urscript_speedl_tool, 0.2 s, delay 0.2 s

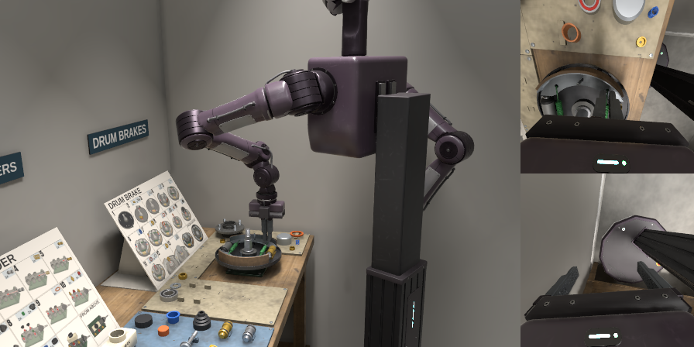R 447 775 1501, 1 100 1, 3 1 -100, 110. L 13 561 1423, 0 100 0, 97 0 -25, 5. Base. Camera 1502, 0 24 97, 100 2 0

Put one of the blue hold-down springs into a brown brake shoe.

speedl(in_tool([0.000, 0.000, 0.000, 0.00, 0.00, 0.00]), a=5) # right
rq_move(0) # right
speedl(in_tool([0.135, 0.047, -0.025, 0.00, 0.01, 0.91]), a=5) # left
rq_move(206) # left
set_base([0.000, 0.000, 0.00])
